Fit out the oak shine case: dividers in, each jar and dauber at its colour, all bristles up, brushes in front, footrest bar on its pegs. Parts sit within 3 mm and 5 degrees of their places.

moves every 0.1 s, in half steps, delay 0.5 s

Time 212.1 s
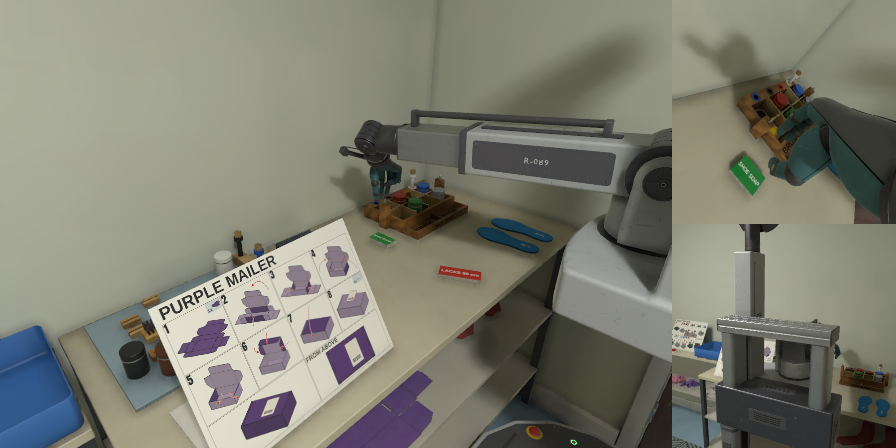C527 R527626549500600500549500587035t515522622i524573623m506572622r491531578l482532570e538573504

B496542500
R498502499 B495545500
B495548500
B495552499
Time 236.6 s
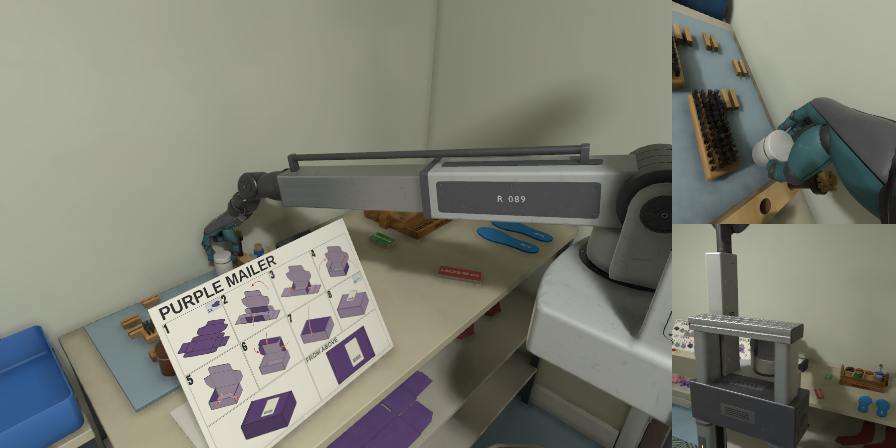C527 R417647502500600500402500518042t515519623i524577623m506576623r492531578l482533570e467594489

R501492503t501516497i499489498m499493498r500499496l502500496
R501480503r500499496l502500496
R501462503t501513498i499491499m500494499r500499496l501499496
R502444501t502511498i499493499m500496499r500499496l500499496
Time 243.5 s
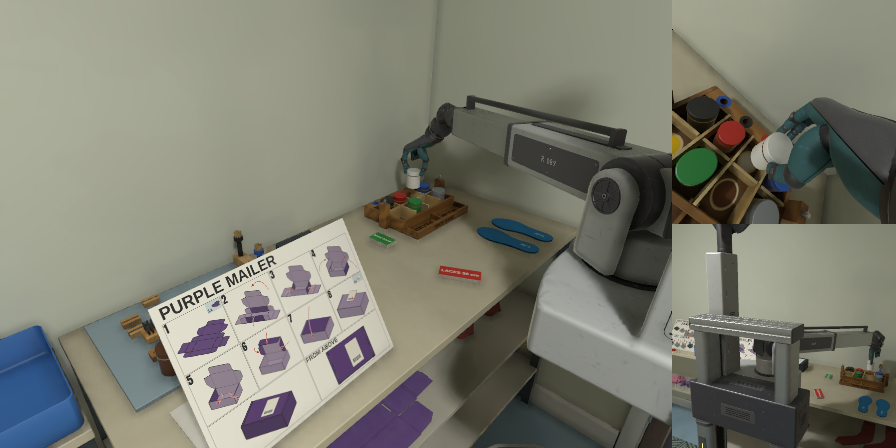C527 R562629607500600501424500565040t515516622i524571623m506571622r492529564l483531557e590578568

R498548499
R500542500
R500530500
R501522498
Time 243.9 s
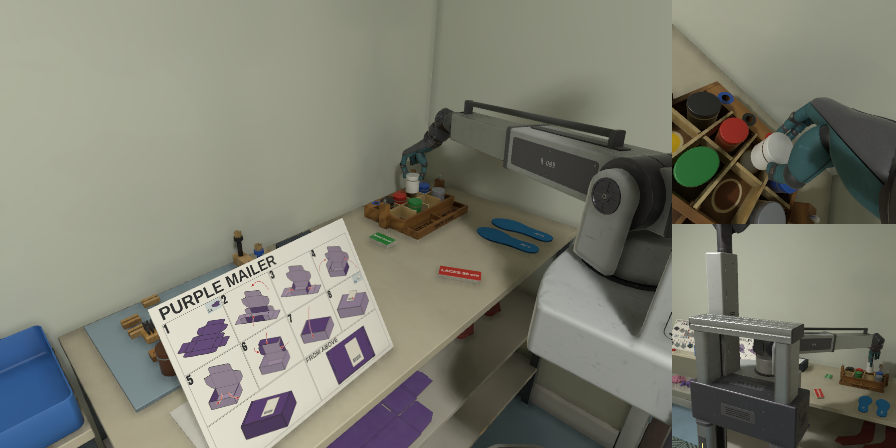C527 R561635608501600499424501565040t515516622i524571623m506571622r492529564l483531557e589582568

R498514499
hold
hold
R500500500t502512498i499492499m500496499l501500500
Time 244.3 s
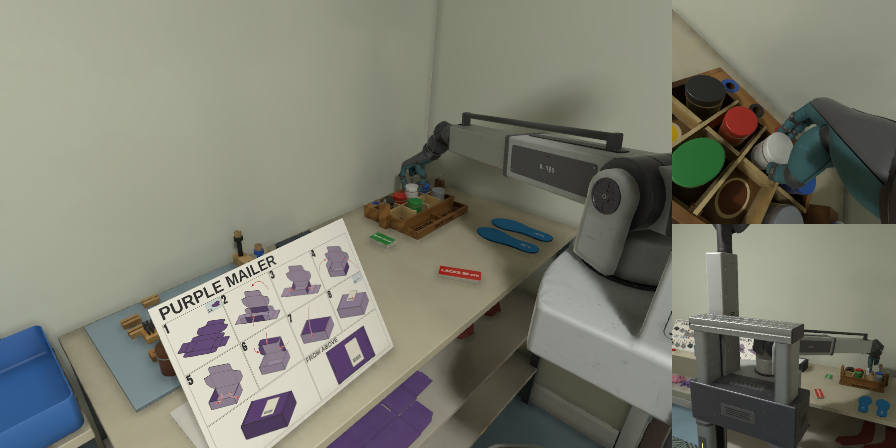C527 R561645608501600500424501565040t515516622i524571623m506571622r492529564l483531557e589591569

Rt500504500i500497500m500499500r500500499l501500500
Rt500499500i500501500m500501500r500500501l500500501
Rr500500501l500500501
Ri500501500m500501500r499500500
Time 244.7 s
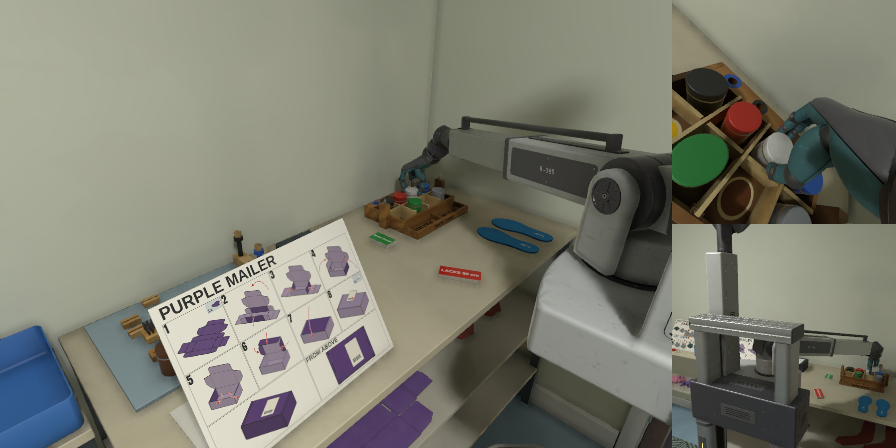C527 R561648608501600500424501565040t515516622i524571623m506571622r492529564l483531557e589594569

Rt500499500i500501500m500501500r500500499
Rt500497500i500503500m500503500
Rt500494500i500508500m500509500r500500503l500500502
Rt500496500i500508500r499501507l500501505
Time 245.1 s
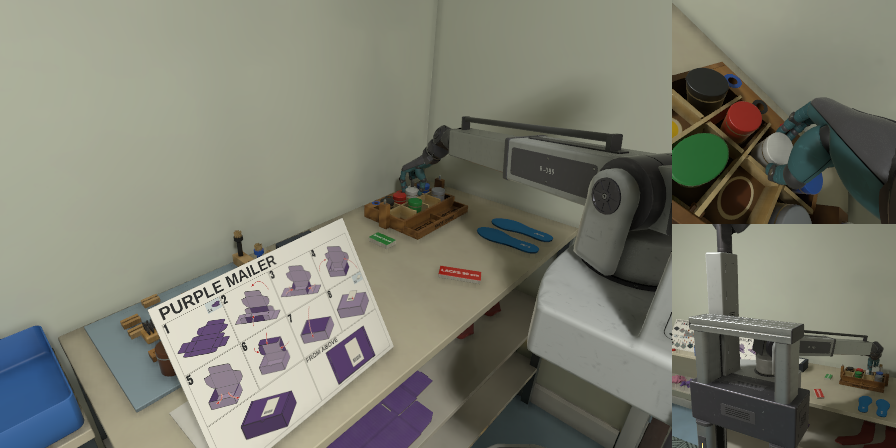C527 R561648608501600500424501565043t515514622i524572623m506572623r493529564l483530557e589594569

Rt500500499m500506500r499501505l500500507
Rt500503500l500501508
R499488502t500503500r500501503l500501505
R498474499r500501503l500502504
R492458493r500501503l500501502
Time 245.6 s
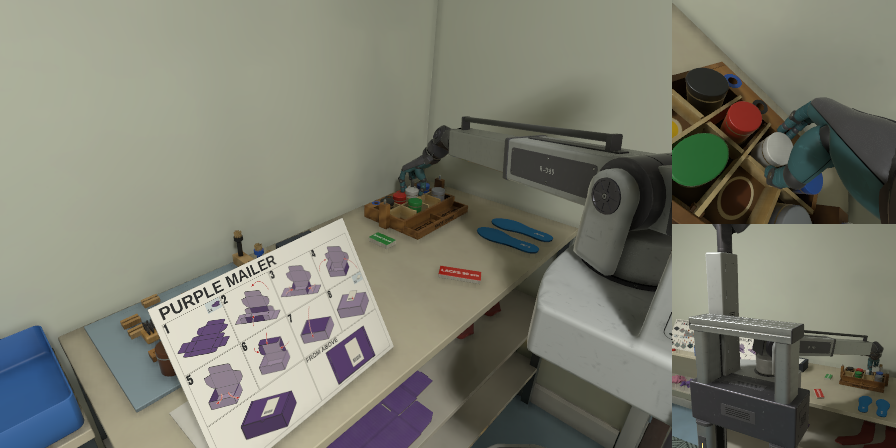C527 R561648608501600500424501565053t515510622i524578623m506578623r492529566l482530558e589594569

R482448482500498500500r499501503l500501502
R459460457500492500500l500501502
R440478434500490500500r500500502
R432488424500488500500
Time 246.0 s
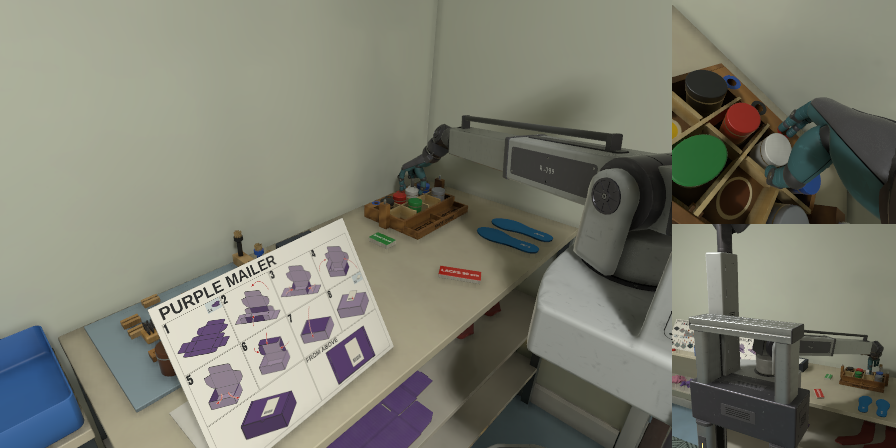C527 R561646608501600500424501565055t515512622i524582623m506582623r492530573l482531566e589593569

R426490422498488499500r500500501l501500501
R426490422497488501500r500500501l501500502
R429490421499488502500
R429490421500486500500
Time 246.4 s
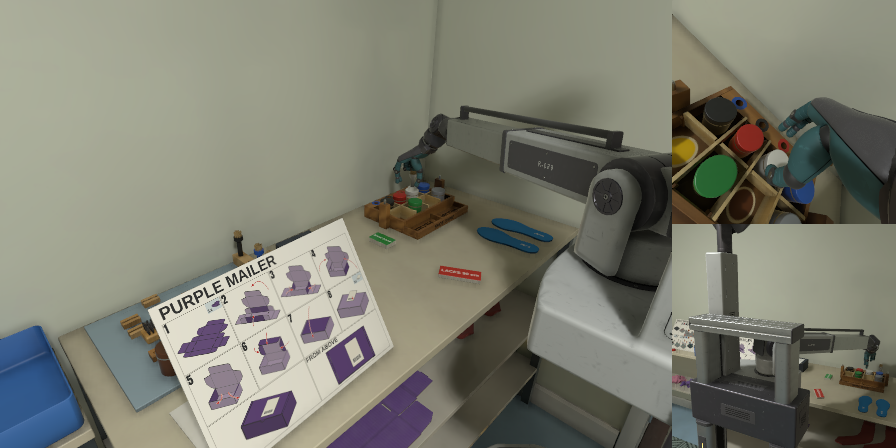C527 R555637601501600500421501562054t515513622i524582623m506582623r491532576l481533568e585585564

R428490423500486500500
R428490423499488502500
R428490423497488501500
R428490423497488501500
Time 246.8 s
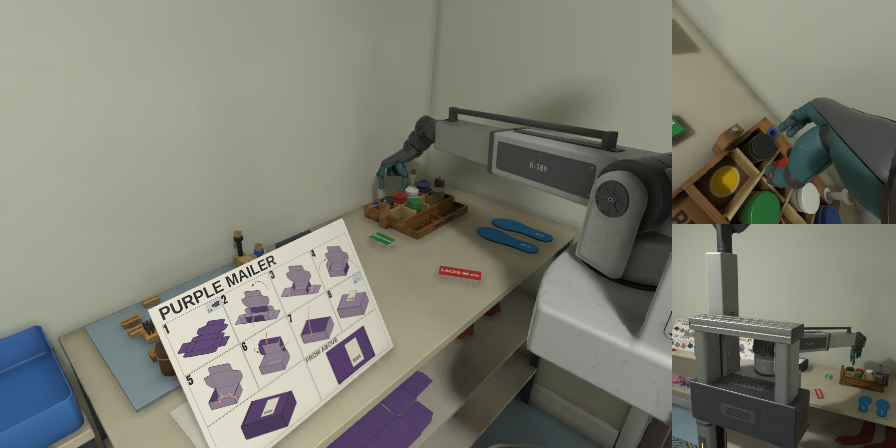C527 R539635583501600500416501554054t515513622i524582623m506582623r491532578l482533570e573582550

R428490423500488500500
R428490423500488500500
R428490423499486502500
R428490423499486502500
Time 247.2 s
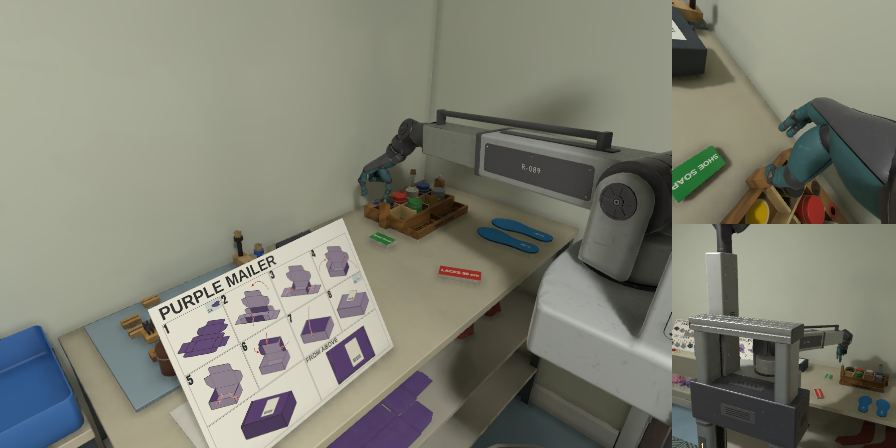C527 R523632565501600500411500546054t515513622i524582623m506582623r491532578l482533570e561580535

R430490424497488501500
R430490424497488501500
R428490423499488502500
R428490423500488500500
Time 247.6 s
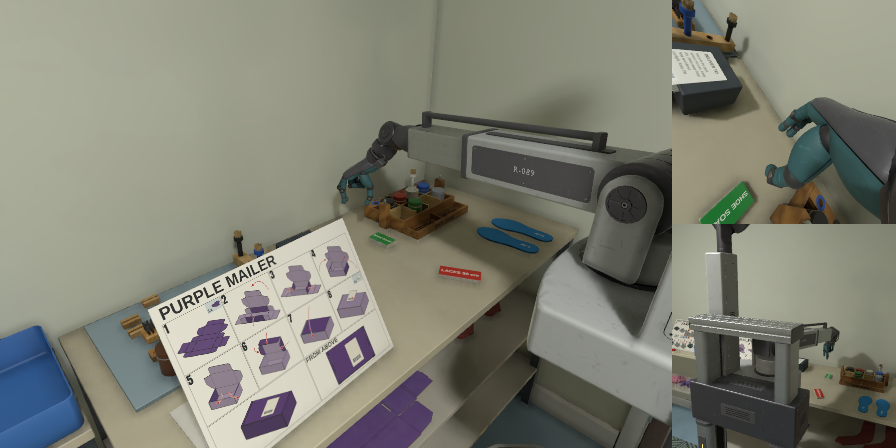C527 R507630548501600500407501537054t515513622i524582623m506582623r491532578l482533570e548578522

R430490424500488500500
R430490424499488502500
R430490424499488502500
R428490423497488501500
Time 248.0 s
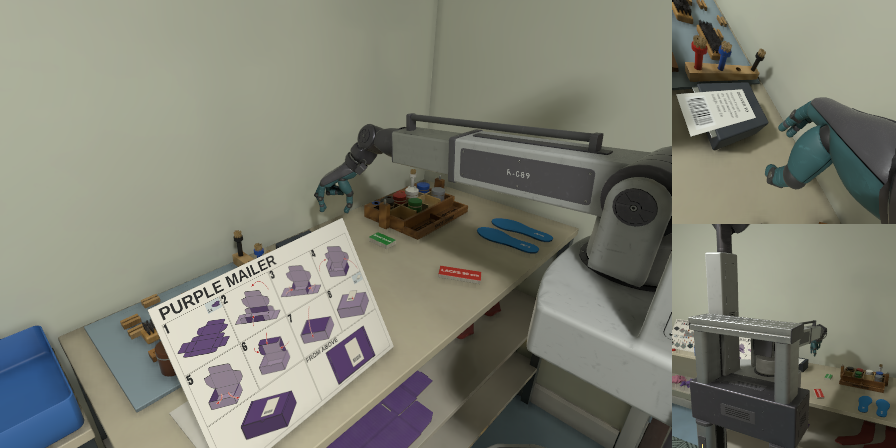C527 R489627528500600500404500527054t515513622i524582623m506582623r491532578l482533570e532576505

R429490425497486501500
R431490426499486502500
R435492428499488502500
R444504440499492502500
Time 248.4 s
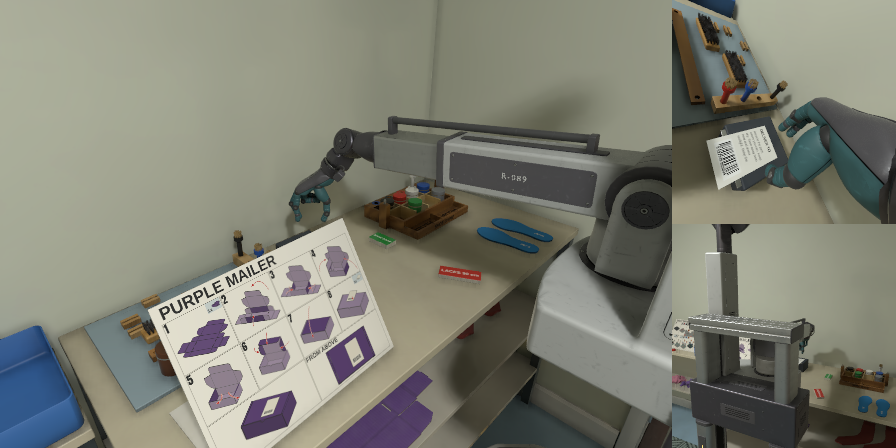C527 R475626512501600501402500519054t515513622i524582623m506582623r491532578l482533570e523574496

R459516457500494500500
R479524476498496499500
R494526493
R499516502499500502500
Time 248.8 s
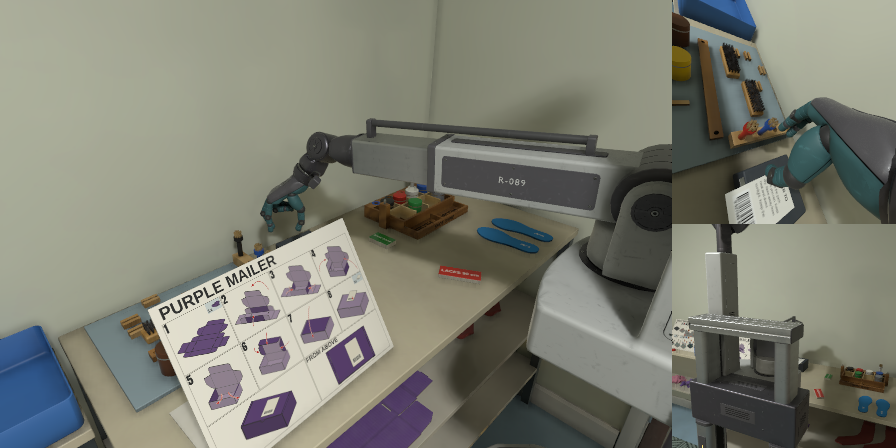C527 R459623495500600500400500509054t515513622i524582623m506582623r491532578l482533570e509572484

hold
hold
hold
hold
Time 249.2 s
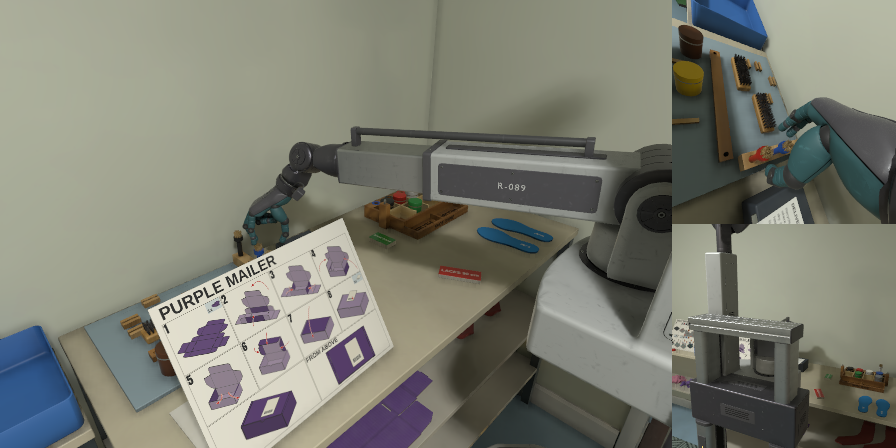C527 R452627487501600500400501505054t515513622i524582623m506582623r491532578l482533570e500575476

R503500503
hold
R503500503
hold
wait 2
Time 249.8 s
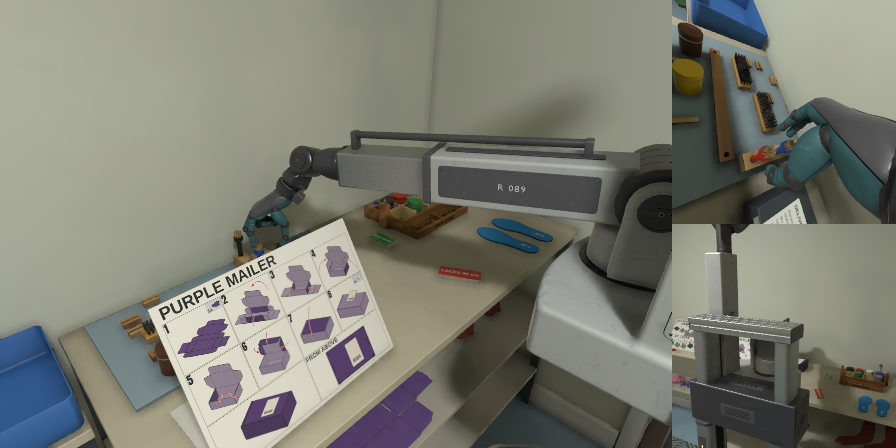C527 R451629487500600500400500505054t515513622i524582623m506582623r491532578l482533570e500577476

R502510501t500504500i500498500m500497500
R500522500t500505500i500497500m500495500
R500534500500498500500
R500540500i500497500m500496500
R502536501i500496500m500497500
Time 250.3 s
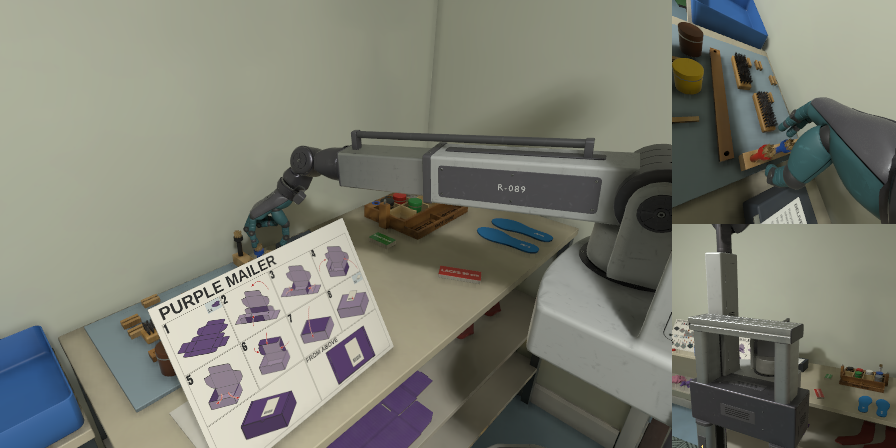C527 R452629487500600500400500505054t515513622i524582623m506582623r491532578l482533570e501577477

R502526501t500501500i500496500
R501514503t500502500i500497500
Rt500503500
Rt500502500i500498500m500499500
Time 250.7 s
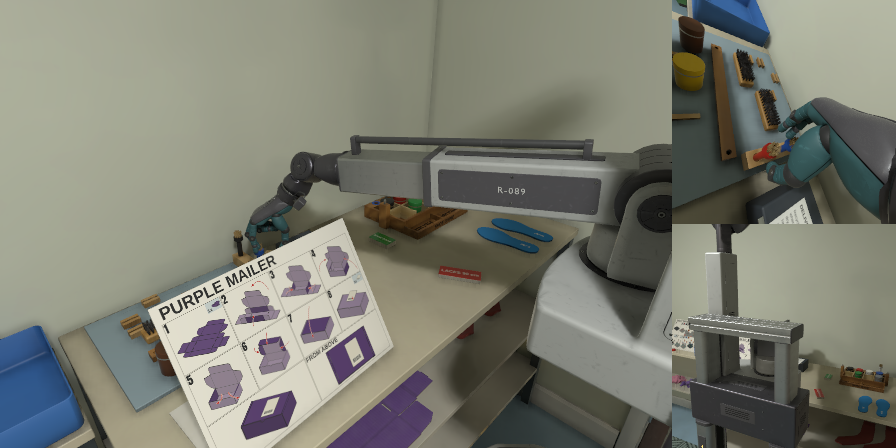C527 R452633487500600500400500505047t515517622i524579623m506577623r491532578l482533570e501581476

Rt501506499i499496500m500496500r500499498l501499499
Rt500502500i500498500m500498500r500500499l500500501
Rt500505500i500496500m500496500l500500501
Rt500506500i500493499m500493500
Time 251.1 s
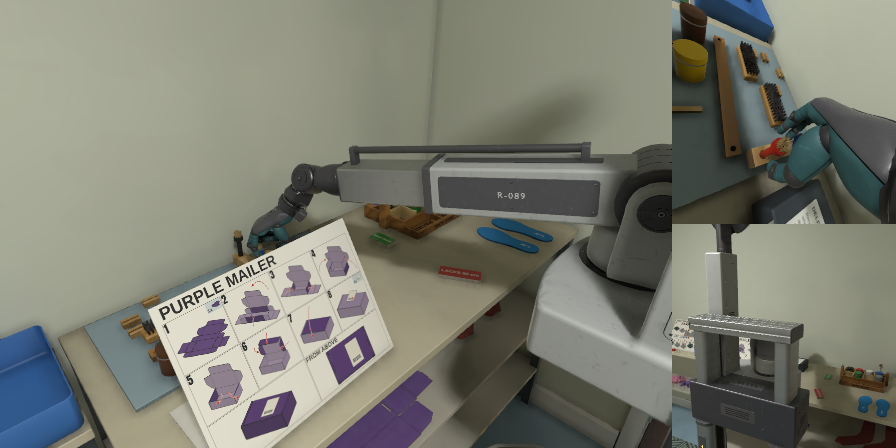C527 R452639486500600500400500504042t515518622i524575623m506575623r491532578l482533570e501586476

Rt500509500i500493500m500490500
Rt500504500i500495500m500496500
Rt500501500i500496500m500496500
Rt500503498i500498499m500499499
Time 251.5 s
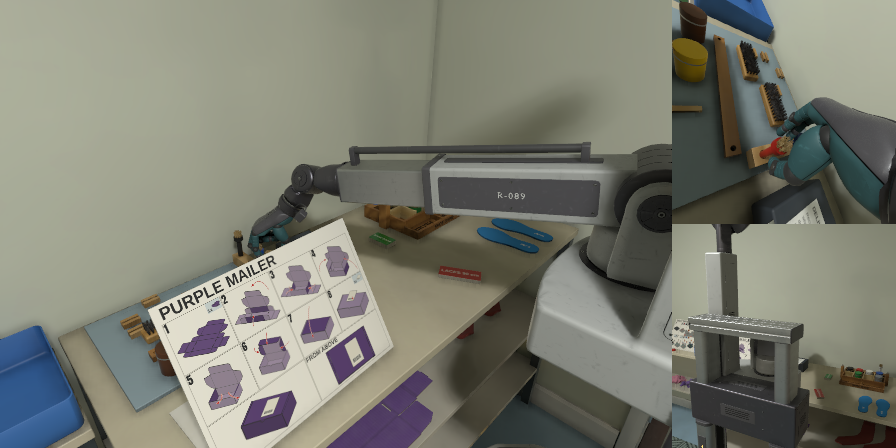C527 R452639486500600500400500504033t515523622i524571623m506571623r491531578l482532570e501586476

Rt501510497i499496499m500496499r500499496l501500498
Rt501516495i499494498m500494497l502499496
Ri499493498r500499496
R501498503i499491498m500493497r500499496l502499496
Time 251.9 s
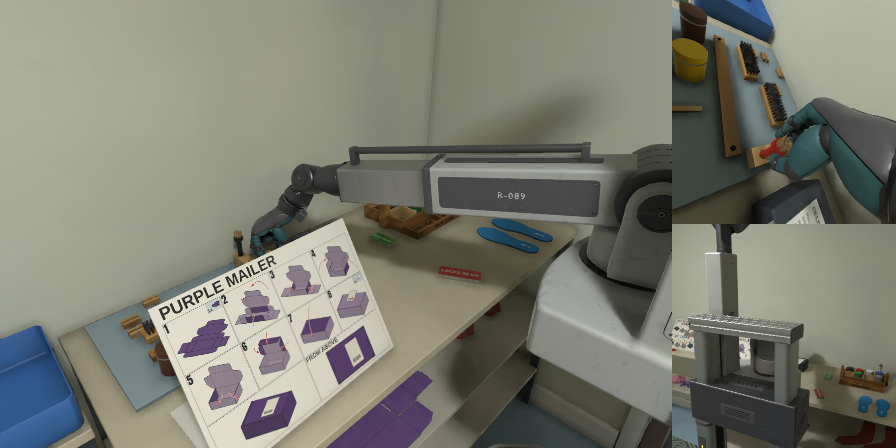C527 R452639486500600500400500504022t515528622i524565623m506565623r491532578l482532570e501586476

R501486503r500499496l501499496
R501472503t502514496r500499496l501499496
R501454503r500499496l501499496
R502438505r500499496l501500497
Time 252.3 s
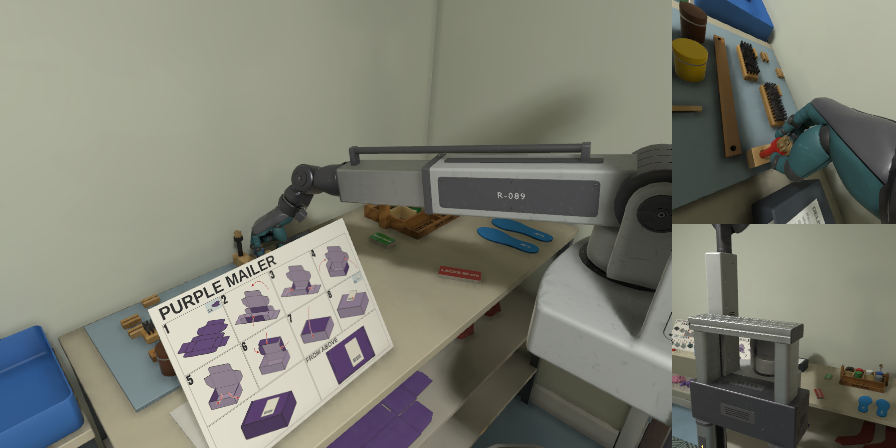C527 R452639486500600500400500504019t515530621i524565623m506564622r492531575l483531567e501586476

R516428519500504500500r500499496l501500497
R530424538500510500500r500499496
R545438559500518500500
R556460575500524500500r500500496l500501499
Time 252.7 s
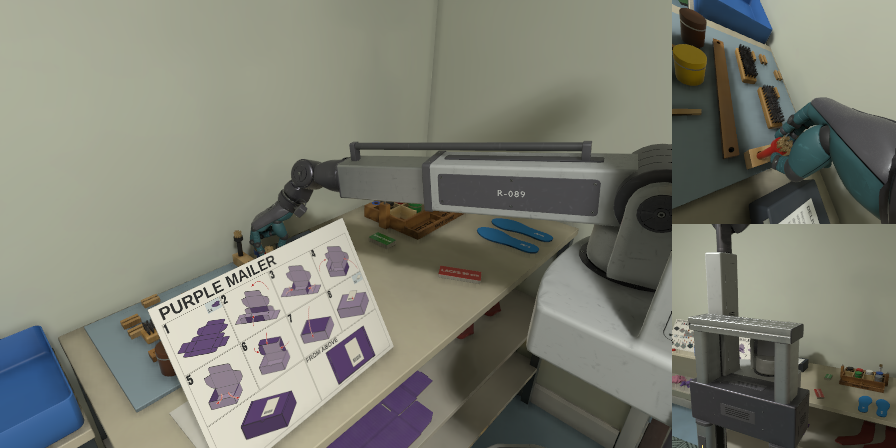C527 R452635487500600500400500504019t515530622i524564623m506563622r492530571l483530562e501583476

R564480582498526499500
R565492585500524500500
R565498585500522500500
R566502586501522498500
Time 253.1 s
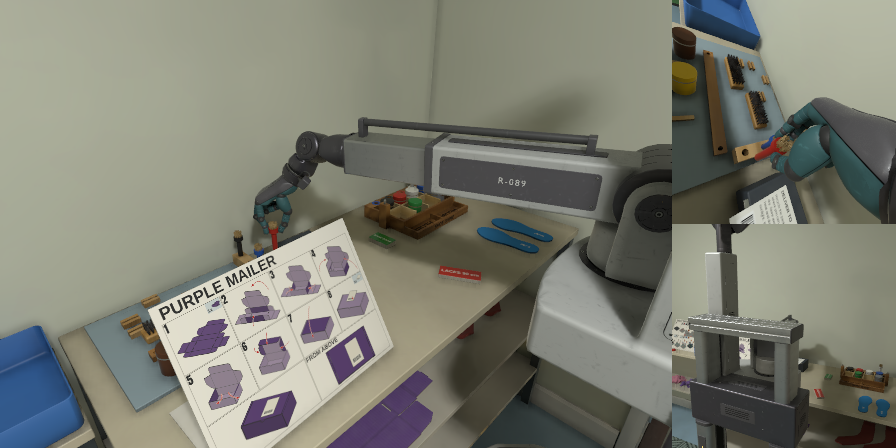C527 R458618494500600500401500512018t515530622i524564623m506563622r492528567l484530558e506568481

R566504586501524498500
R565504583503524499500
R565504583503524499500
R565504585501524498500
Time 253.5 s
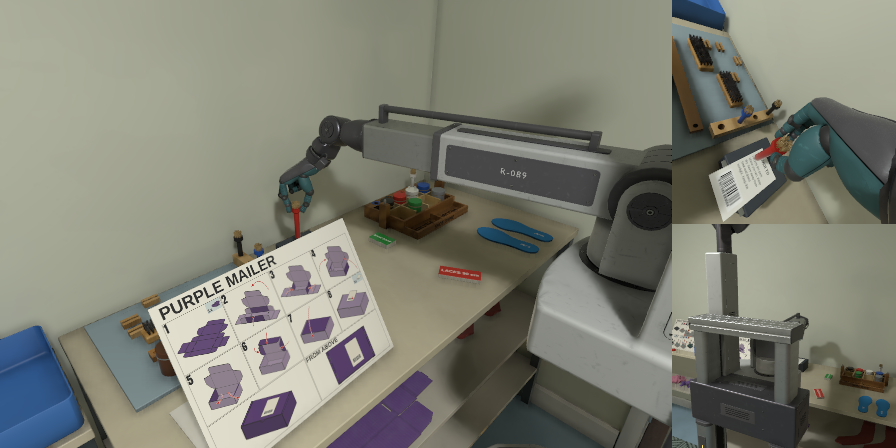C527 R470615510500600500404500528018t515530622i524564623m506563622r492528565l483531557e515566489

R565504585500524500500
R565504583500524500500
R565504583501524498500
R565504585503524499500
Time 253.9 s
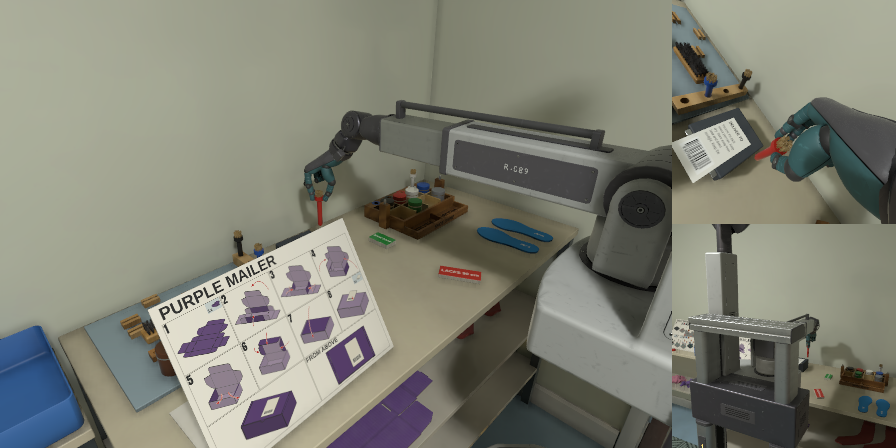C527 R485616529500600500411500545018t515530622i524564623m506563622r492528565l483531557e527566500

R565504585503524499500
R565504583501524498500
R563506582501526498500
R563506584501526498500t503514495r500500498
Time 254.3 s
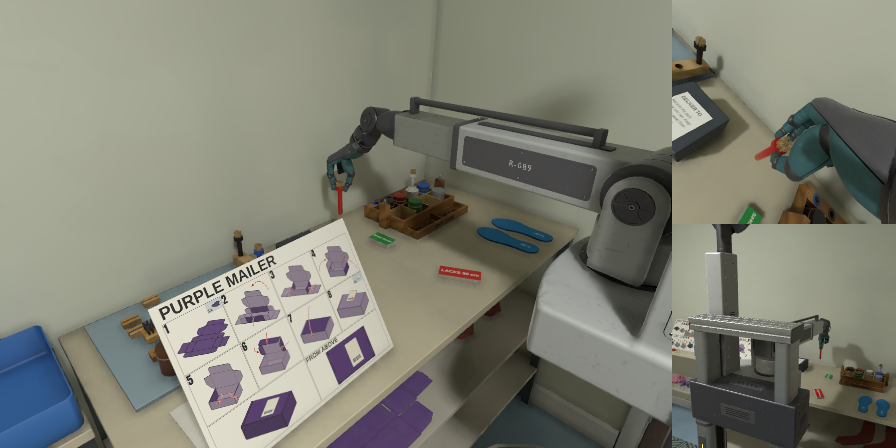C527 R499617547500600499421500561018t515530622i524564623m506563622r492528565l483531557e537567512

R563504584500524500500
R565504583502524501500
R565504583503524499500
R565504583501524498500
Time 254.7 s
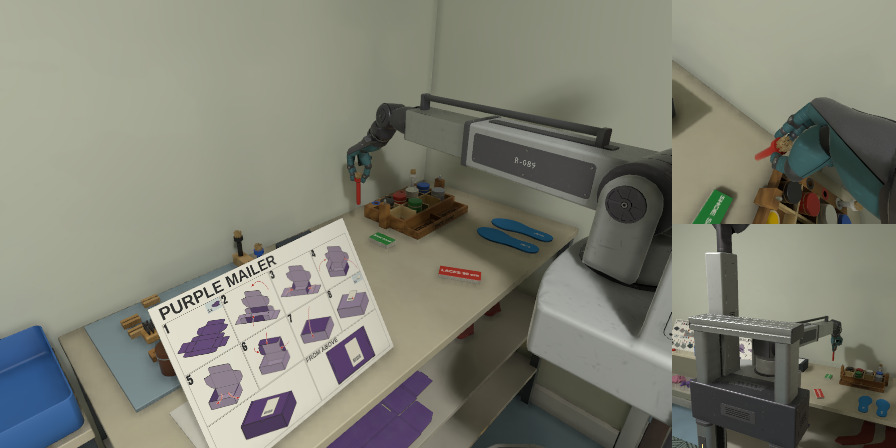C527 R514618566500600500433500575018t515530622i524564623m506563622r492528565l483531557e546567525

R563506582501520498500
R562506582501518498500
R562510582501520498500
R559514576503520499500
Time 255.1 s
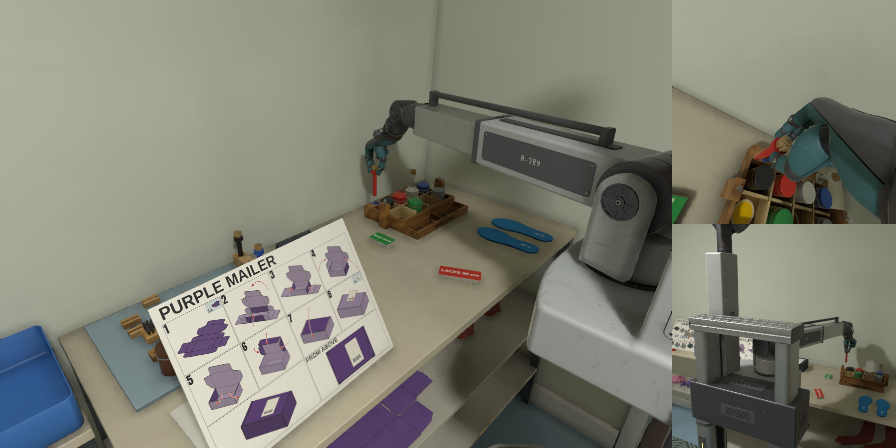C527 R529619585500600500449500586018t516530622i524565623m506563622r492528565l483531557e555568539

R550518564503520499500
R539522548500520500500
R520522530500514500500
R509520515503508499500
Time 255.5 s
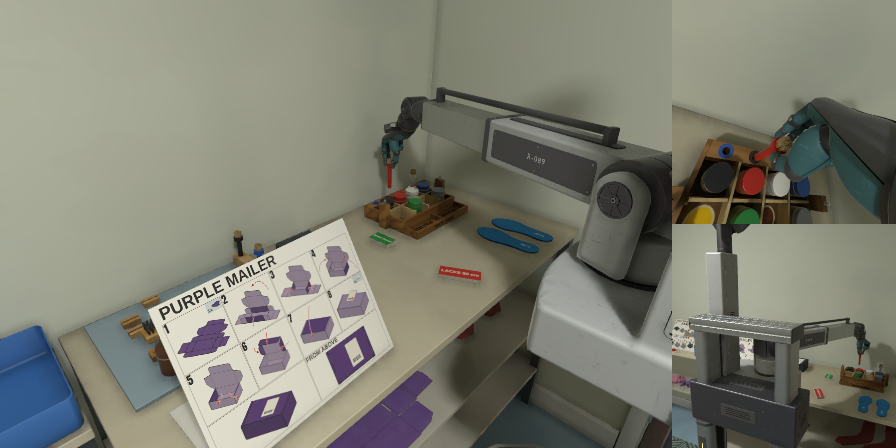C527 R543620603501600499463501593018t516530622i524565623m506563622r492528565l483531557e564569554

R505512504
hold
hold
hold
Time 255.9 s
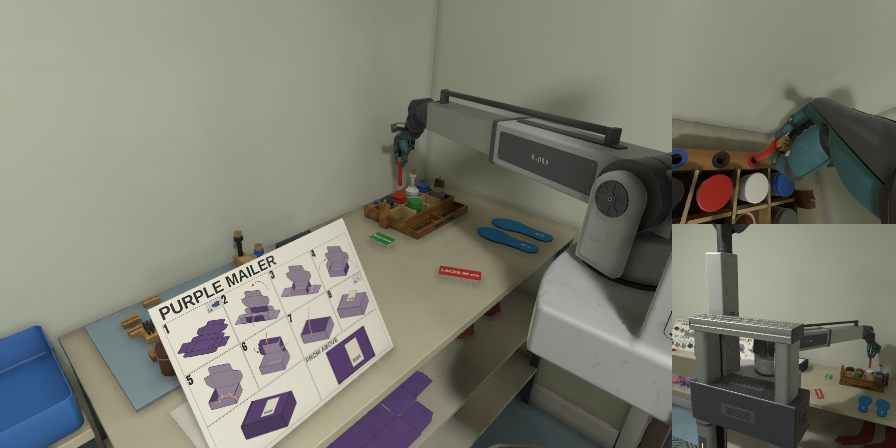C527 R553624616500600499477501597018t516530622i524565623m506563622r492528565l483531557e570573566

hold
hold
R496500498
hold
hold
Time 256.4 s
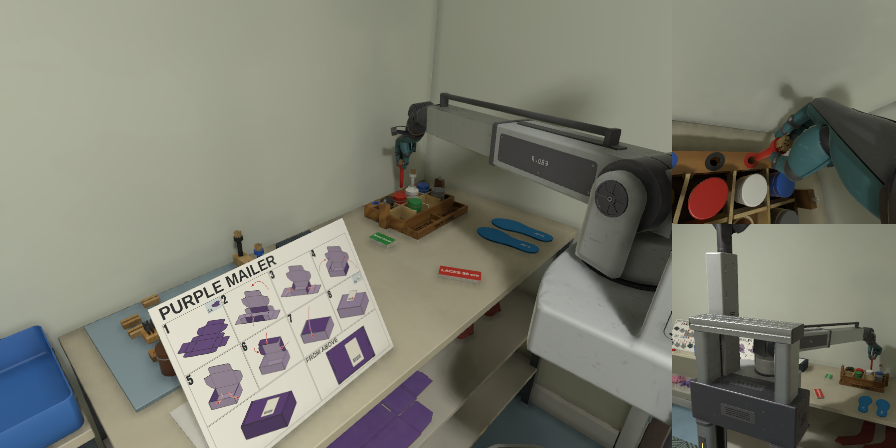C527 R554627617501600500479500598018t516530622i524565623m506563622r492528565l483531557e570576567

hold
R501508498497500501500
R501516498
R501516498499498502500t501513496i498491498m500494499
R499514497499498502500
R500514500
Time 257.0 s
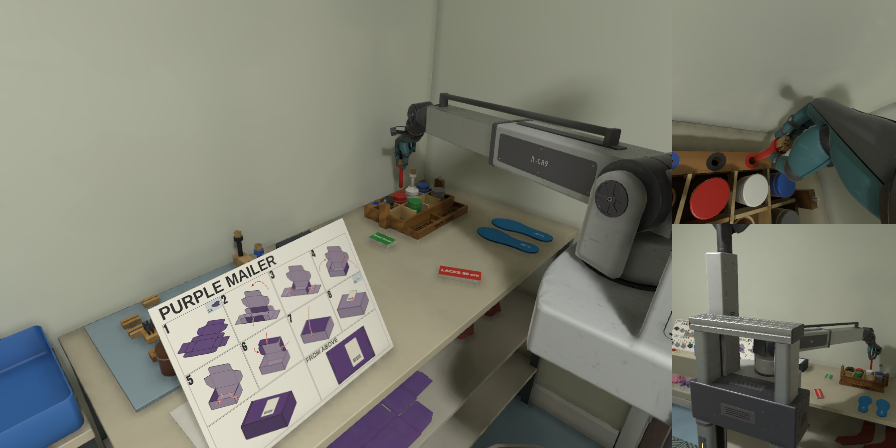C527 R554627617501600500479500598018t516530622i524565623m506563622r492528565l483531557e570576567

R499514502
R500516500
R498522499
R498528499t501511496i499492498m500496498
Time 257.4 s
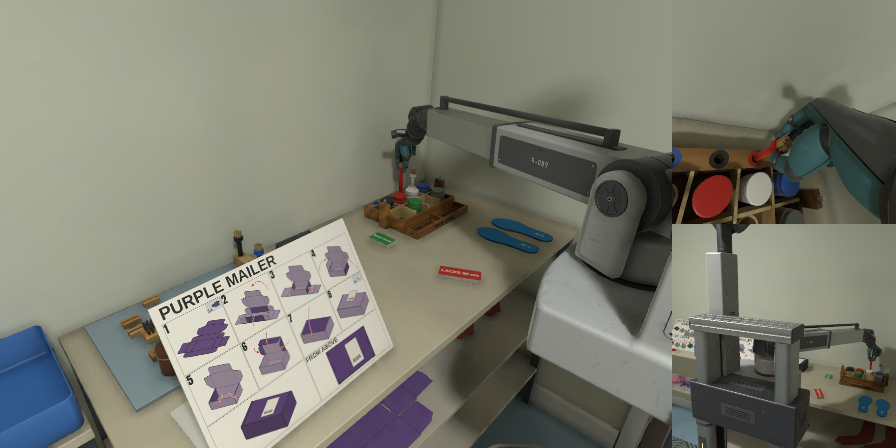C527 R554630616500600499478501598019t516530622i524565623m506563623r492528565l483531557e571578567

R500532500t499502500i500499500m500495498
R500528500
R500526500t499503499i500499500
R499518502t499506498i500496499m500498499
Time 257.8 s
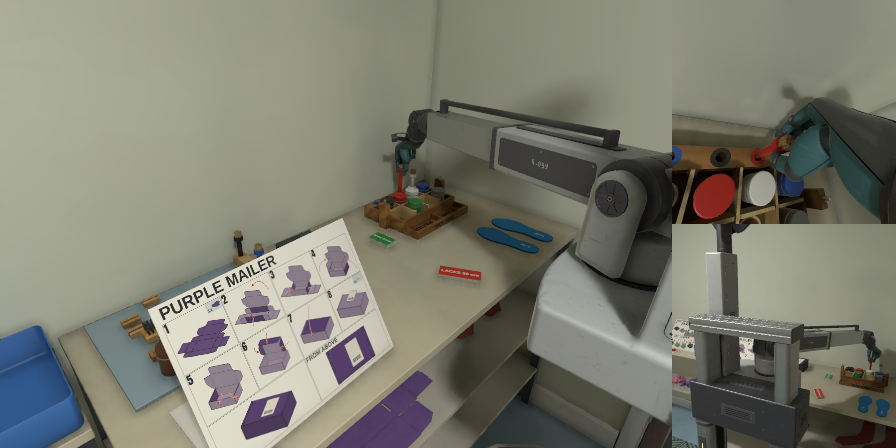C527 R554633616500600499478501598010t516535620i523561622m506560622r492528565l483531557e571580567

Ri500494499m500500501
Rt500502500i500496499m500502501r499501499
Rt501501500l501500502
R498502499t501499501i499498500m500502501r499501501l501500503
